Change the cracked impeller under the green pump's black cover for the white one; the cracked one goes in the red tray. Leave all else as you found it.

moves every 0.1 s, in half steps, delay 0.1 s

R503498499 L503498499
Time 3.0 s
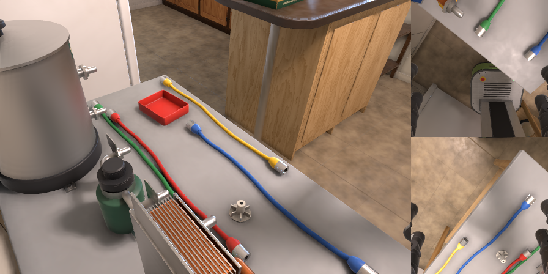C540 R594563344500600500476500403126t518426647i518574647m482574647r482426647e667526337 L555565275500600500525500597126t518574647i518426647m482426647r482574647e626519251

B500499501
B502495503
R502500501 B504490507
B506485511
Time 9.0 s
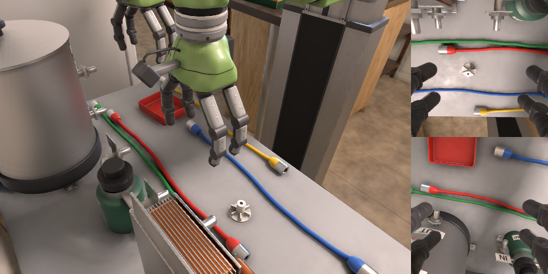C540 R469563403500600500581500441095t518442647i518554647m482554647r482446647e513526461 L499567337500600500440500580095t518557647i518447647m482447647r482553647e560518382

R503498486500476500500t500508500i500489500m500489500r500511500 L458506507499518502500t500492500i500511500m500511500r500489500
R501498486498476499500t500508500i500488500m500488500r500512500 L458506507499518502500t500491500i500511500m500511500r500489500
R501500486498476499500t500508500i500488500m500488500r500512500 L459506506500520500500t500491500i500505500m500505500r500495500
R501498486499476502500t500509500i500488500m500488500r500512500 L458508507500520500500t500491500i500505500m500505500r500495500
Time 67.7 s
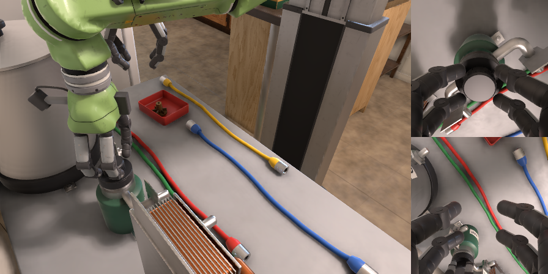C540 R467563390500600500599500512037t518474647i518527647m482527647r482474646e508523452 L460586341500600500494500600032t519524646i518476646m482476646r482525646e530514374

L504498501499392502500r500499500
L504496501499392502500
R502498501 L504498501500392500500
L502498501500392500500
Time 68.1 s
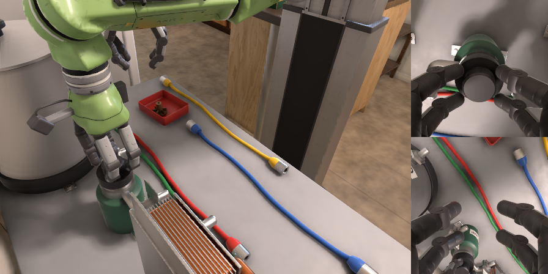C540 R467563390500600500599500512037t518474647i518527647m482527647r482474646e508523452 L461586340500600500431500573033t518524646i518475646m482475646r482525646e530517375

L504500501500392500500
L504498501500392500500
L502498501500392500500
L502498501500392500500
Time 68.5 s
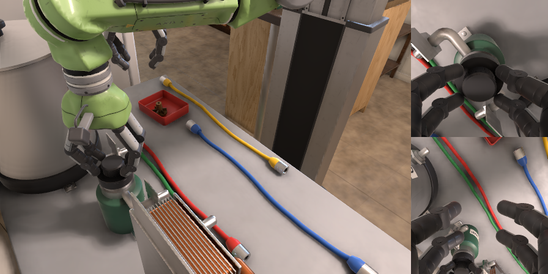C540 R467563390500600500599500512037t518474647i518527647m482527647r482474646e508523452 L461586340500600500400500501033t518524646i518475646m482475646r482525646e530519375

L504496501500392500500
L504498501500392500500
L504498501500392500500
L501498503501392498500
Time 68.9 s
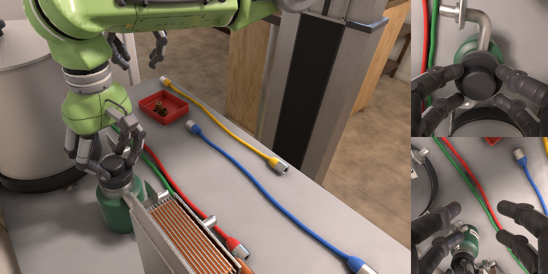C540 R467563390500600500599500512037t518474647i518527647m482527647r482474646e508523452 L461586340500600500437500422033t518524646i518475646m482475646r482525646e531520375

L501498503501392498500
L502498501498392499500
L504500501498392499500
L504498501500392500500
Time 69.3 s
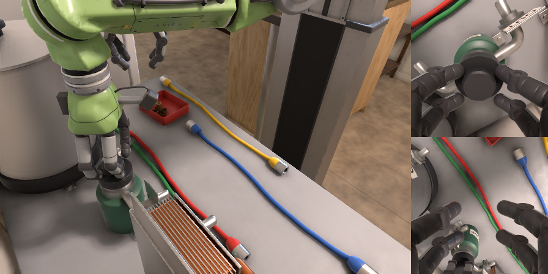C540 R467563390500600500599500512037t518474647i518527647m482527647r482474646e508523452 L461586340500600500512500401033t518524646i518475646m482475646r482525646e530521375

L504496501500392500500
L502496501499392502500
L502498501499392502500
L504500501500398500500
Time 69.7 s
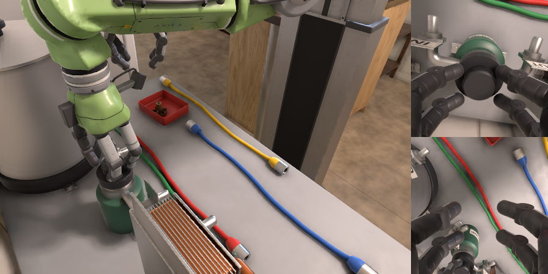C540 R467563390500600500599500512037t518474647i518527647m482527647r482474646e508523452 L461586340500600500574500432033t518524646i518475646m482475646r482525646e530522375

L504498501500436500500
L504498501500476500500
hold
hold
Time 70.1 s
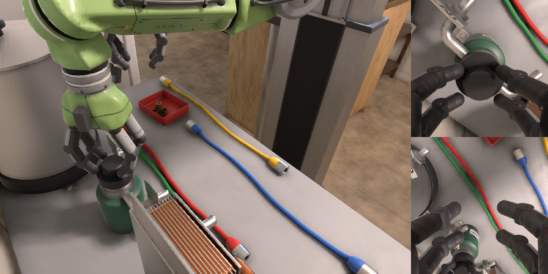C540 R467563390500600500599500512037t518474647i518527647m482527647r482474646e508523452 L461586340500600500599500485033t518524646i518475646m482475646r482525646e530522375

L502498501500502500500t500498500i500501500m500502500r500498500
Lt500496500i500504500m500504500r500496500
L503498503500502500500r500496500
L503500503500504500500t500496500m500504500r500496500
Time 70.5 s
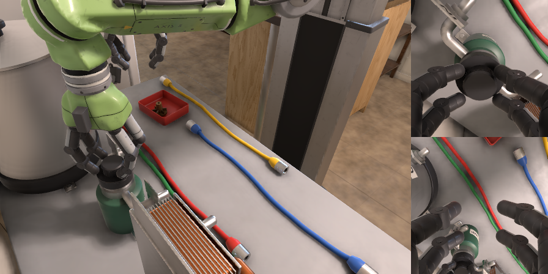C540 R467563390500600500599500512037t518474647i518527647m482527647r482474646e508523452 L461586340500600500599500485028t518522646i518477646m482477646r482522646e530522375

L502500501500510500500t500496500i500504500m500504500r500496500
L502498501500520500500m500504500r500496500
L504498501499554502500t500501500i500504500
L502498501499588502500t500495498i500507498m500507498r500492497
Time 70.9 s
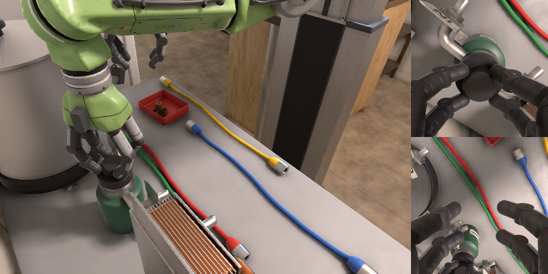C540 R467563390500600500599500512037t518474647i518527647m482527647r482474646e508523452 L461586341500600500596500472021t518518646i518481646m482482646r482519647e530522375

L502500501500604500500t500486494i500520492m500519492r500479491
L502500501500608500500t500476489i500531484m500530484r500468483
L504498501500608500500t500474487i500535479m500534480r500465479
L504498501500608500500t499476488i500534480m500532482r500468481
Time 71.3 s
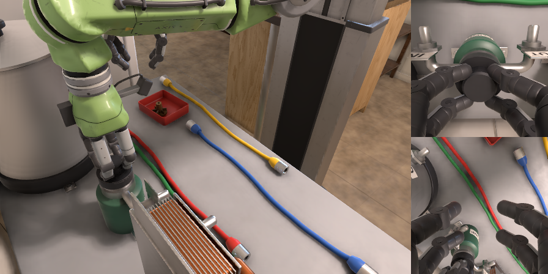C540 R467563390500600500599500512037t518474647i518527647m482527647r482474646e508523452 L461587340500600500550500413014t519514645i518484645m482486644r482513645e530522375

L504496501500608500500t499480490i500531483m500529485r500472485
L504496501500608500500t498483492i500527486m500525488r500476488
L504496501500608500500t498485493i500525488m500522489r500479489
L504496501500608500500t498487494i500523489m500520491r500481491
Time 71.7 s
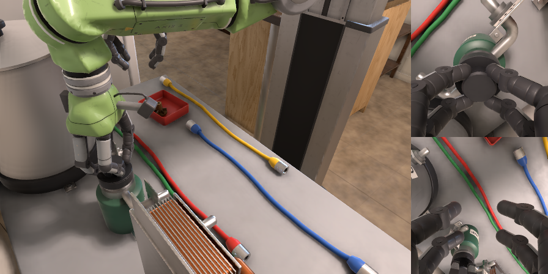C540 R467563390500600500599500512037t518474647i518527647m482527647r482474646e508523452 L460587341500600500473500404014t520514645i518484645m482486644r482513645e530521375

L504496501500608500500i500521490m500519492r500482492
L504498501500608500500t499488495m500518492
L503498499500608500500r501482492
L503496499500608500500
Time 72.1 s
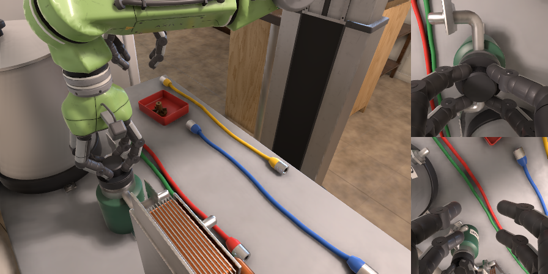C540 R467563390500600500599500512037t518474647i518527647m482527647r482474646e508523452 L461587341500600500412500453014t519514645i518484645m482486645r482514645e530520375

L503496499500608500500i501521490m501518492r501483492
L503498499500608500500i501520491
L503498499499608502500t499489495i501520491m501517493r501483493
L503496499501608503500
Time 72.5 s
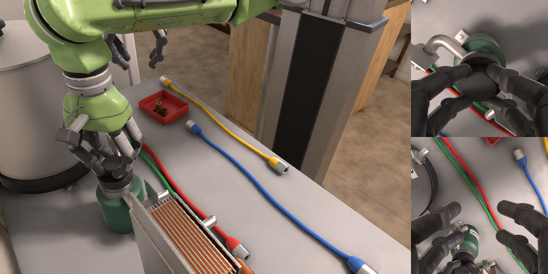C540 R467563390500600500599500512037t518474647i518527647m482527647r482474646e508523452 L461587341501600500402501521014t519514645i518484645m482486645r482514645e530518375

L503496499500608500500
L500498500500606500500
L500498500500608500500
L500496500499608502500
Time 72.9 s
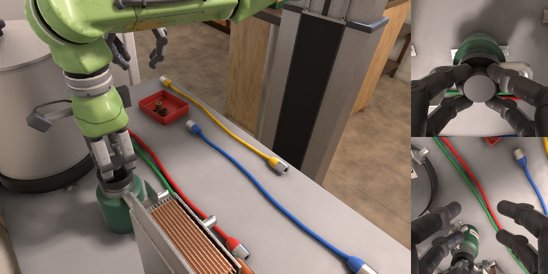C540 R467563390500600500599500512037t518474647i518527647m482527647r482474646e508523452 L461587341500600500455500589014t519515645i518484645m482486645r482514645e530516375

L500498500499608502500i501520491m501517493r501482492
L500498500500600500500
L500496500500564500500
Lt498488495i501520491m501517493r501482492
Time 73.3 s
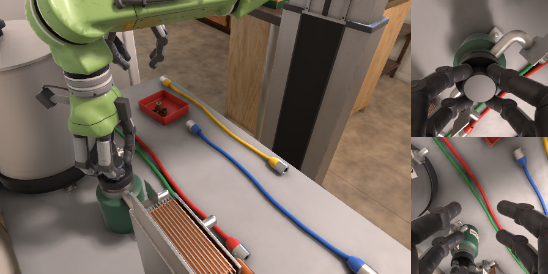C540 R467563390500600500599500512037t518474647i518527647m482527647r482474646e508523452 L461587341500600500521500598014t519515645i518484645m482486645r482514645e530514374

Lt498487495i501520491m501517493r501482492
Li501520491m501517493r501482492
L502498501500500500500t499487495i501520491m501517493r501482492
Li501520491m501517493r501482492
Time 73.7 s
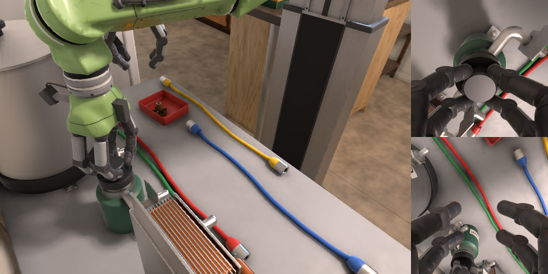C540 R467563390500600500599500512037t518474647i518527647m482527647r482474646e508523452 L461587340500600500531500595015t519515645i518485645m482486645r482514645e529513374

Li501520491m501517493r501482492
Li501520491m501517493r501482492
Lt499489495i501517492m501514494r501484493
Lt499495498i501507497m501506497r501493497
L501496503499498502500t500501500i500499500m500499500r500501500
Lt500501500
Lt500502500i500499500m500499500r500501500
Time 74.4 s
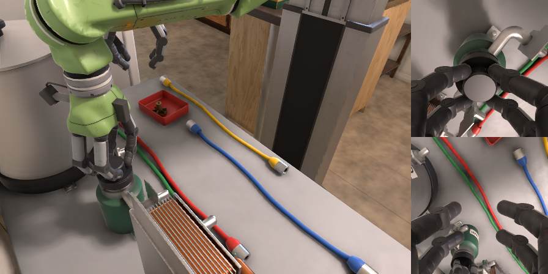C540 R467563390500600500599500512037t518474647i518527647m482527647r482474646e508523452 L461587341500600500531500595018t519517645i518483646m482485645r482516646e530513374

L501496503500492500500t500502500i500499500m500498500r500501500
L501496503500482500500t500504500i500496500m500495500r500504500
L501496503500452500500t499506500i500494500m500492501r500507500
L501498503500418500500t499505500i500494500m500492501r500508500
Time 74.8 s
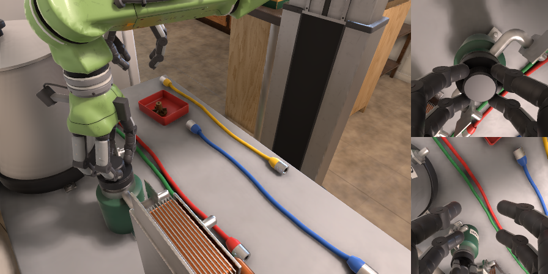C540 R467563390500600500599500512037t518474647i518527647m482527647r482474646e508523452 L461587340500600500525500597022t519519646i518481646m482482645r482518646e530514375

L504500501500398500500t499503501i500496501m500495502
L504498501500394500500m500498501r500502501
L504498501500392500500
L502498501498392499500
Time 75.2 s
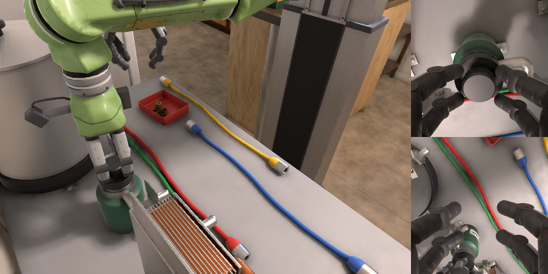C540 R467563390500600500599500512037t518474647i518527647m482527647r482474646e508523452 L460587341500600500449500586033t518524646i518475647m482475647r482525646e530516375

L504498501498394499500
L504498501500394500500
L504498501500394500500
L502498501500392500500
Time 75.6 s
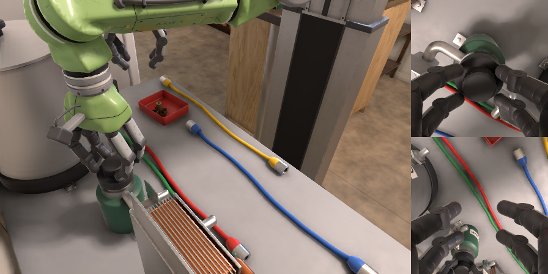C540 R467563390500600500599500512037t518474647i518527647m482527647r482474646e508523452 L461587341500600500403500524033t518524647i518475647m482475647r482525647e530518375

L502498501500392500500
L502498501500394500500
L504498501500394500500
L503498503498394499500
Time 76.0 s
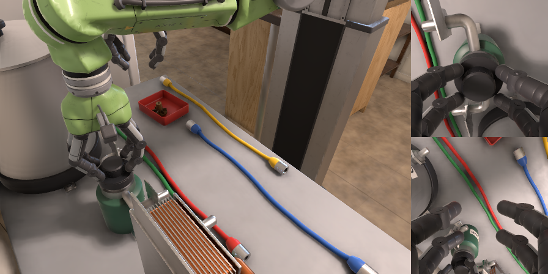C540 R467563390500600500599500512037t518474647i518527647m482527647r482474646e508523452 L460587340500600500415500447033t518524647i518475647m482475647r482525647e530519375

L503498503498394499500
L504498501500392500500
L502496501500392500500
L502498501500394500500
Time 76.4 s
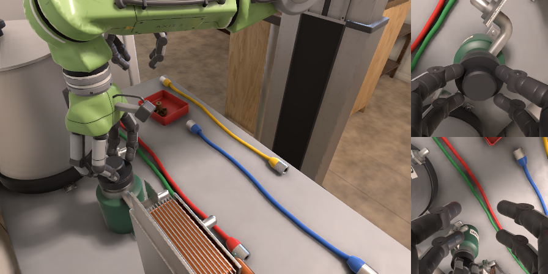C540 R467563390500600500599500512037t518474647i518527647m482527647r482474646e508523452 L461587341500600500478500402033t518524647i518475647m482475647r482525647e530521375

L502498501500394500500
L504500501500392500500
L504498501500392500500
L504498501500394500500
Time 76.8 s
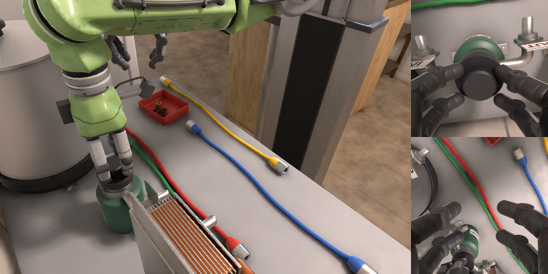C540 R467563390500600500599500512037t518474647i518527647m482527647r482474646e508523452 L461587341500600500554500416033t518524647i518475647m482475647r482525647e530522375

L502496501500394500500
L504498501500396500500
L504498501500428500500
hold
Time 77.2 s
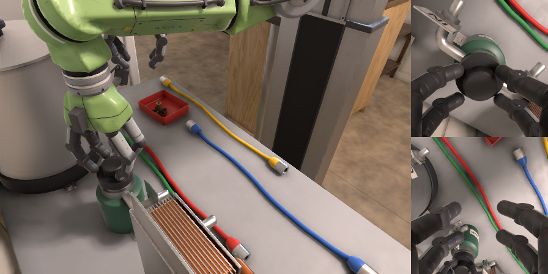C540 R467563390500600500599500512037t518474647i518527647m482527647r482474646e508523452 L461587341500600500597500476033t518524647i518475647m482475647r482525647e530522375

L502498501500494500500
hold
hold
L504498501499502502500t500498500i500502500m500502500r500498500
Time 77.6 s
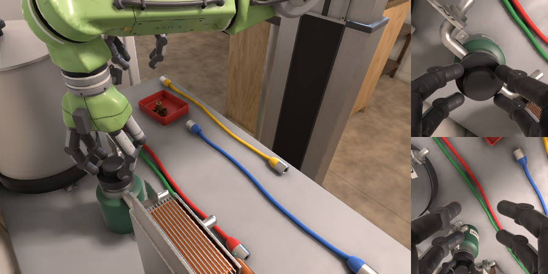C540 R467563390500600500599500512037t518474647i518527647m482527647r482474646e508523452 L461587341500600501598500483033t518524647i518475647m482475647r482525647e530522375

Lt500495500i500505500m500505500r500495500
L504500501500502500500i500505500m500505500r500494500
L503500503500504500500t500495500i500505500m500505500r500494500
L501500503500508500500t500499500i500501500m500501500r500498500
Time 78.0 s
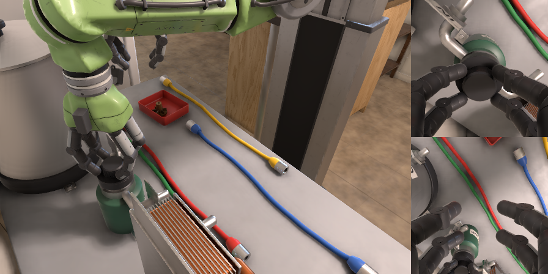C540 R467563390500600500599500512037t518474647i518527647m482527647r482474646e508523452 L461587341500600500598500481024t518520647i518479647m482479647r482520647e530523375

L502498501500520500500t500491497i500513495m500514495r500487495
L502498501500554500500t500482492i500526488m500526488r500474488
L504498501500588500500t500481492i500525488m500526488r500474487
L502496501499604502500t500485494i500522491m500521491r500478490
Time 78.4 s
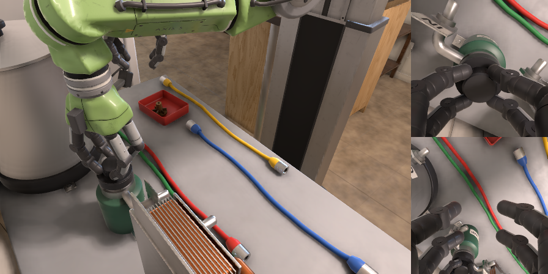C540 R467563390500600500599500512037t518474647i518527647m482527647r482474646e508523452 L461587341500600500589500454014t519515645i518485645m482485645r482515645e530522375

L502496501499608502500i500522490m500521490r500477489
L504496501500608500500t499485493m500522490
L502496501500608500500t499486494m500521490
L502498501500608500500t499487494i500520491m500519491r500480491
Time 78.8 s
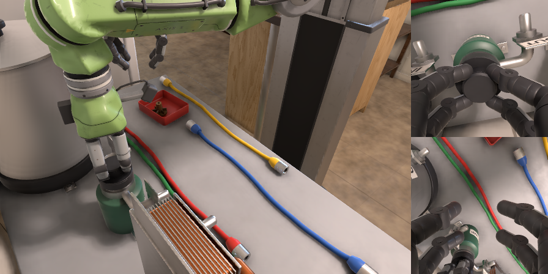C540 R467563390500600500599500512037t518474647i518527647m482527647r482474646e508523452 L461587341500600500530500404013t519514645i518485645m482486645r482515645e530522375

L502496501499608502500t499488495i500519492m500518492r500481492
L502496501499608502500t499489495i500518492m500517492r500482492
L502498501500608500500i500517493m500517493
L502498501500606500500t499490496m500516494r500483493
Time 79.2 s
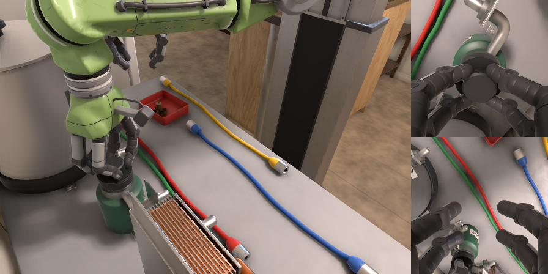C540 R467563390500600500599500512037t518474647i518527647m482527647r482474646e508523452 L461588341500600500452500412013t519514645i518485645m482486645r482515645e530521375

L502496501500606500500
L502498501500608500500
L502498501499608502500
L504498501499608502500t499491496i501516493m501516493r501485493
